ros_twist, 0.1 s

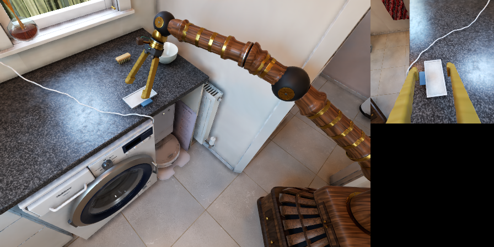R 1184 -473 975, 38 36 -85, 71 -71 2, 106. Camera 1001 256 1712, -6 -59 -81, -100 -2 9

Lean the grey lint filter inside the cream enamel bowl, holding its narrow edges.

twist: {linear: {x: 0.060, y: 0.037, z: -0.091}, angular: {x: 0.07, y: 0.05, z: 0.00}}
gripper: {position: 0.106}
